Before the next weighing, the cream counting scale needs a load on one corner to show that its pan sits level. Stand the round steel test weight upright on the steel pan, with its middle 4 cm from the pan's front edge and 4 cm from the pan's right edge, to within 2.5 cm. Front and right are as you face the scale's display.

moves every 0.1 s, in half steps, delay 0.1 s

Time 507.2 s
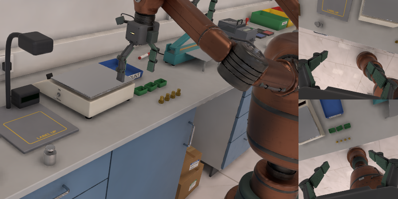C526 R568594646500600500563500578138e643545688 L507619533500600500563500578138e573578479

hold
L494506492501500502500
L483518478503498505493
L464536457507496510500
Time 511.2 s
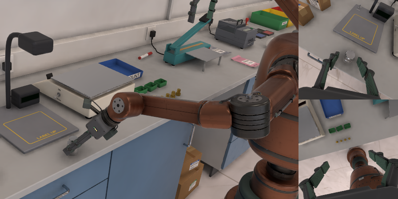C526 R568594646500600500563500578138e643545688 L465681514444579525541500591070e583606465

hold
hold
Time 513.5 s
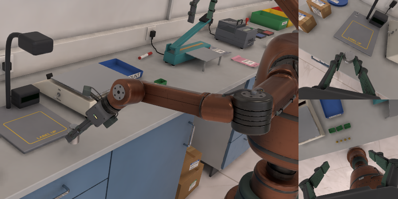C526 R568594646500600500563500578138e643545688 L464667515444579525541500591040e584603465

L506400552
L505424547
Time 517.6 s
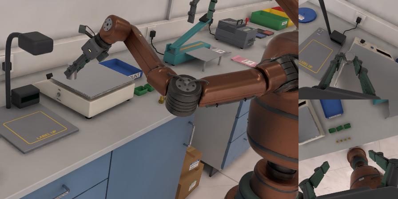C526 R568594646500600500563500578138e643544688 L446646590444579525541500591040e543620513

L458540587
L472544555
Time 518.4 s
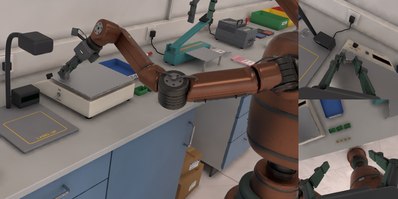C526 R568594646500600500563500578138e643544688 L437656606444579525541500591040e539626531

hold
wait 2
L503496501500500500530
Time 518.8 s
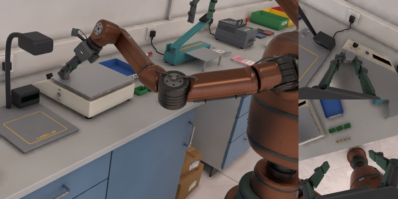C526 R568594647500600500563500578138e643544689 L437656606444579525541500591040e539626531

L503500501
hold
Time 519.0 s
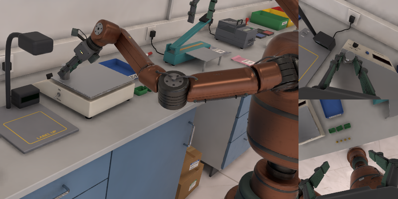C526 R568594646500600500563500578138e643544689 L437655606444579525541500591042e539626531

hold
hold
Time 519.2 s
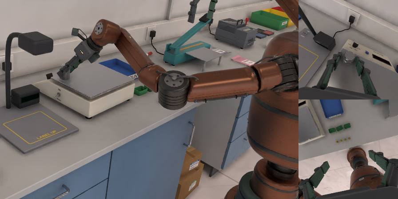C526 R568594646500600500563500578138e643544689 L438655606444579525541500591057e539626531

hold
L502498499500500500505
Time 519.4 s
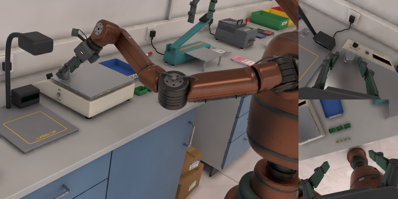C526 R568594646500600500563500578138e643544689 L438656606444579525541500591070e539626531

L504488499
L508474497500500500513
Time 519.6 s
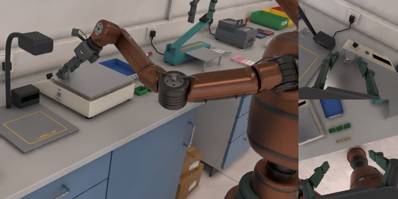C526 R568594646500600500563500578138e643544689 L438656606444579525541500591075e539627531

L514450495
L519426492500500500518
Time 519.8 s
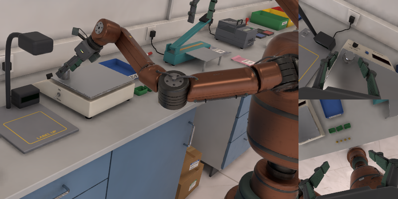C526 R568594646500600500563500578138e643544689 L438654606444579525541500591082e539626531

L525406490
L528394488500500500516
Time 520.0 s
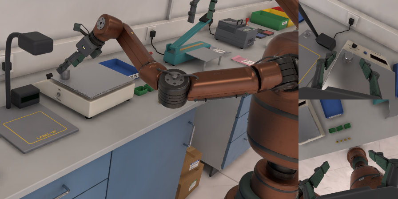C526 R568594647500600500563500578138e643544689 L440648605444579525541500591093e539624530

L530394487
L530396487500500500509
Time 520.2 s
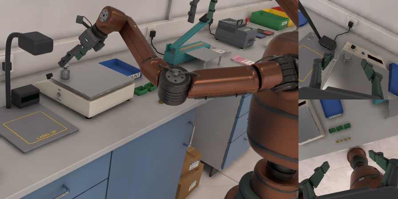C526 R568594647500600500563500578138e643544689 L442640604444579525541500591104e538621529

L527410489
L520430491
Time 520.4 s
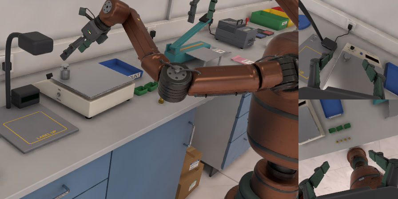C526 R568594646500600500563500578138e643544689 L444632603444579525541500591110e538618528

L513452494e497472495
L508474497
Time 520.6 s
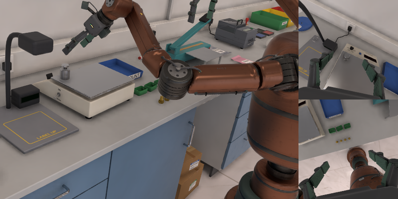C526 R568594646500600500563500578138e643544689 L445627603443579525541500591109e538615527

L504488499
hold
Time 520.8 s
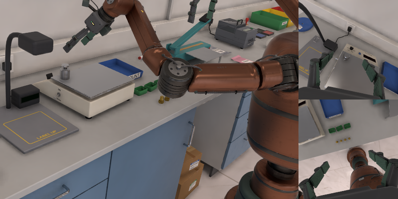C526 R568594646500600500563500578138e643545688 L446625602444579525541500591109e538613527

hold
hold
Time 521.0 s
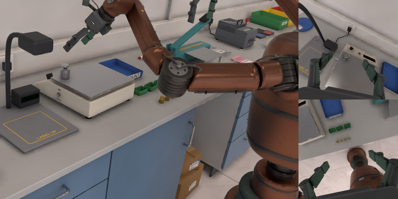C526 R568594646500600500563500578138e643545688 L446625602444579525541500591109e538613527

hold
hold
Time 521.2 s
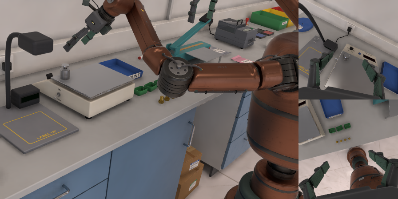C526 R568594646500600500563500578138e643545688 L446625602444579525541500591109e538613527

hold
L502500499
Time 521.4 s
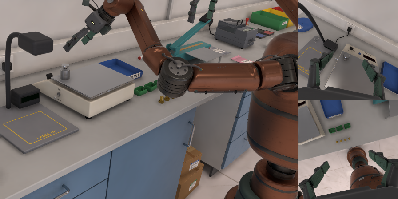C526 R568594646500600500563500578138e643545688 L446625602444579525541500591109e538613527

hold
hold
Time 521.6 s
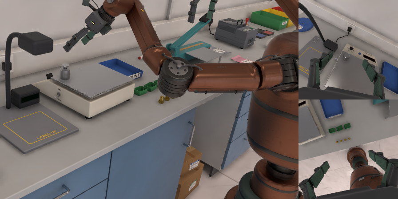C526 R568594646500600500563500578138e643545688 L446625602444579525541500591109e538613527

hold
hold
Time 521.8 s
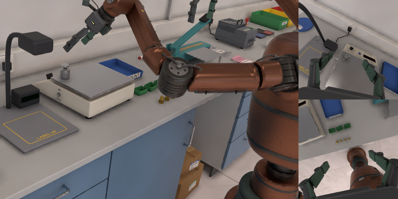C526 R568594646500600500563500578138e643545688 L446625602444579525541500591109e538613527

done
